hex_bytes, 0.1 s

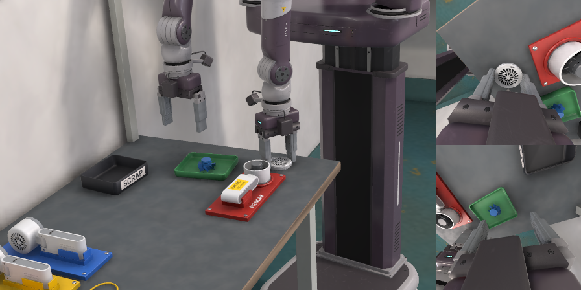R -128 632 1613, 1 100 0, -80 1 60, 94. L 92 733 1585, 0 100 0, -90 0 -45, 58. Base. Camera 750, -3 40 92, 100 7 0

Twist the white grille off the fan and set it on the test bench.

8008008008008008000008018028087EA7F67F32A8800800800
